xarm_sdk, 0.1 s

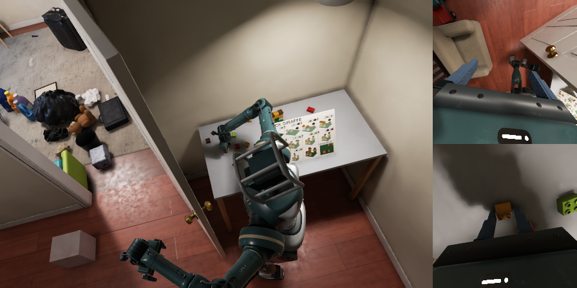R 368 -468 23, 0 -1 -100, -12 -99 1, 39. L 431 367 491, 0 0 -100, 0 -100 0, 110. Base. Camera -2 508 1625, 23 -52 -82, -97 -20 -14
right.set_servo_cartesian([367.6, -468.5, 23.3, 179.6, 0.0, -7.1])
right.set_gripper_position(305)
left.set_servo_cartesian([431.4, 367.2, 491.0, -180.0, 0.0, 0.0])
left.set_gripper_position(850)
base.move(0.0, 0.0, 0.0)

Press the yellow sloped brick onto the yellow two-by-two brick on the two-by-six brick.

right.set_servo_cartesian([367.6, -468.2, 18.3, 179.5, -0.1, -7.1])
right.set_gripper_position(30)
left.set_servo_cartesian([431.3, 367.2, 491.1, -180.0, 0.0, 0.0])
base.move(-0.1, 0.0, 0.0)
